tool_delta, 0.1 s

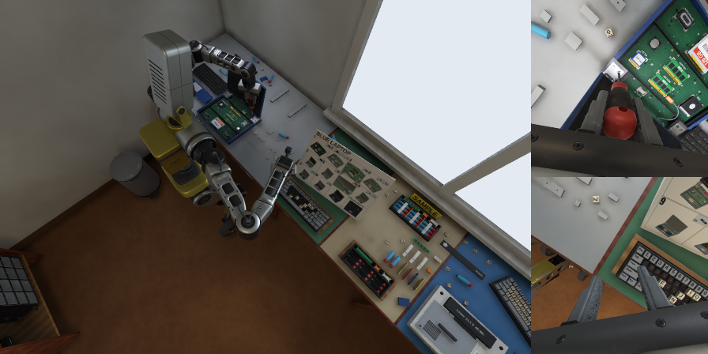R 56 1095 511, 1 97 26, 100 0 -5, 48. L -106 1083 949, -1 100 -2, -95 0 31, 32. Base. Camera 1268, -2 91 41, 100 2 0

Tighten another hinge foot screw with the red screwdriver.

R500500500 L499501504499499534498 B500500500
